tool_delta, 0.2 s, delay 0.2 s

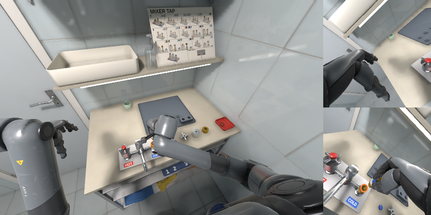R -45 518 354, -3 100 4, -41 -5 91, 9, tips 17 33 123, 25 59 125, 6 58 125, -13 42 57. L -367 409 249, 0 100 0, 26 0 -96, 96, tips 17 13 122, 29 -106 123, 6 -107 125, -18 -107 121. Base. Camera 681, 0 68 73, 100 0 0

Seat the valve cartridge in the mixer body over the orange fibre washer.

R504498500500500500491t502518494i499490497m500491496r500499500 L500500500 B500500500
